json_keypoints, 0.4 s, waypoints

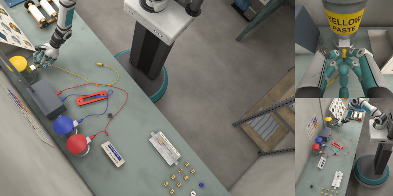R 629 -317 50, 74 -13 -66, -63 -48 -61, 21, tips 0 -25 147, 23 -8 146, 8 5 145, 12 -17 93, -7 -6 145. Base. Camera 851 408 1323, -35 -9 -93, -62 77 16
{"arm": {"points": [540.5, -301.9, 129.5, 641.7, -307.4, 62.3, 616.0, -326.9, 37.5], "thumb": [0.0, -24.6, 146.8], "index": [22.7, -7.8, 146.3], "middle": [7.6, 5.4, 144.9], "ring": [12.2, -17.1, 93.1], "little": [-6.7, -6.0, 145.1]}, "base": [0.0, 0.0, 0.000]}

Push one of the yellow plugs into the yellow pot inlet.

{"arm": {"points": [538.8, -301.4, 129.2, 642.3, -305.2, 63.9, 611.7, -328.2, 34.6], "thumb": [0.0, -24.6, 147.0], "index": [22.8, -7.9, 146.2], "middle": [13.3, 16.3, 145.1], "ring": [11.9, -16.7, 93.3], "little": [-19.2, -7.7, 145.3]}, "base": [0.1, 0.0, 0.000]}
